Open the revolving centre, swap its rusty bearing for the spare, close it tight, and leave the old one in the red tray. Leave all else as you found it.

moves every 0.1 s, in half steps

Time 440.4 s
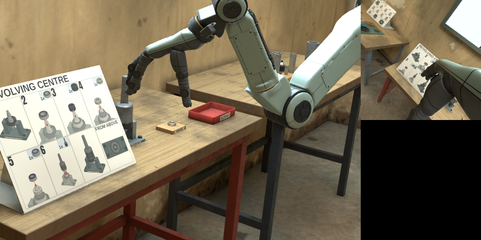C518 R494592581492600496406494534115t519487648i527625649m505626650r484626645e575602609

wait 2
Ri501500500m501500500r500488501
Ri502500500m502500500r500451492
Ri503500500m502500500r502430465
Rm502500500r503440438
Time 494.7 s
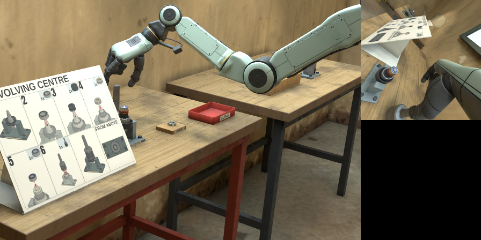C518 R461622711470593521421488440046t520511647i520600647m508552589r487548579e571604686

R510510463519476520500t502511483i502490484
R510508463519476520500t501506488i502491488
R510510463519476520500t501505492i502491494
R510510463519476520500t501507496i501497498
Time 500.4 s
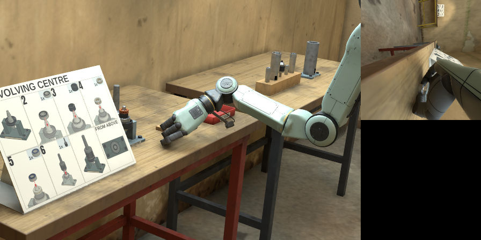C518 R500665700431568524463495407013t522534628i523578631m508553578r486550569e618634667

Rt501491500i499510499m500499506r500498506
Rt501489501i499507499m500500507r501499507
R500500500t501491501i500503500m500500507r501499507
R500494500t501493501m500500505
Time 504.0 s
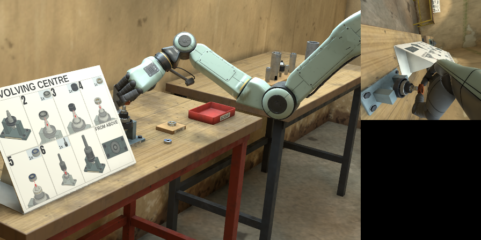C518 R467632693437574523461495408013t522533629i523578630m508553581r487549573e584618677

R547478557498498500500
R561498576
R567514583i501496499m500501499r500501498
R567522583
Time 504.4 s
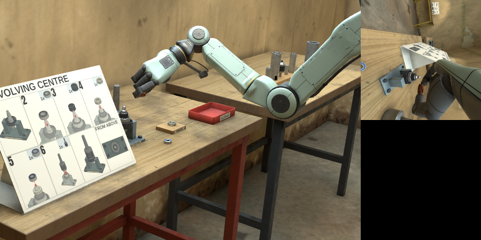C518 R477629705436574522462494408013t522533629i523578630m508553578r487550570e590620683

R567524581501500498500
R567526583
R565524581
R567524583
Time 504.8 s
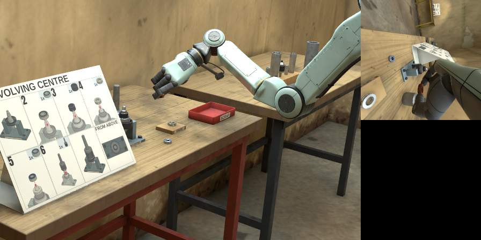C518 R493635725436574522462495407013t522533629i524578631m508554578r487551569e598621689

R567524581
R567522581
R565522581500498498500
R565522581
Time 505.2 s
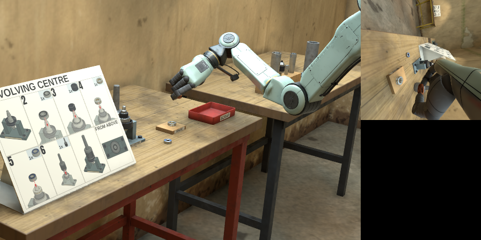C518 R508640743436574521463494407013t522533629i524578631m508554578r487551569e604620697

R565524581
R567524581
R567522581
R567522581
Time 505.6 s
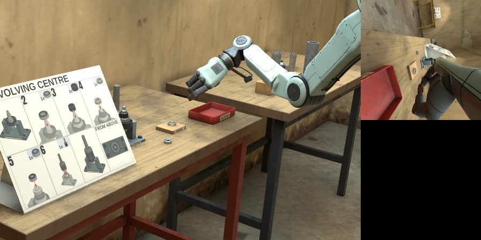C518 R523646761436574520464494407013t522533629i524578631m508554578r487551569e609617706

R561520576
R555518567
R543514549
R528508532
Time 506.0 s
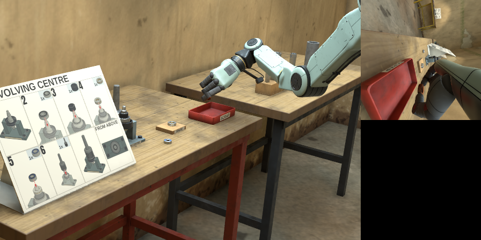C518 R535650776436574520464494407013t522533629i524578631m508554578r487551569e613611715

R512504516
hold
hold
R500502498
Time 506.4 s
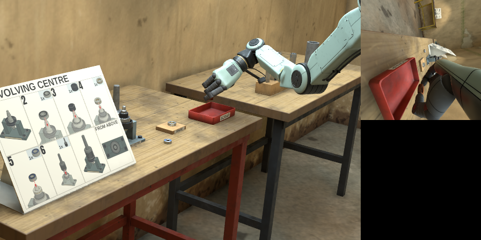C518 R537650778436574521463495407013t522533629i524578631m508554578r487551569e613610717

R497512495
R493526489502498500500
R494540491
R497548495
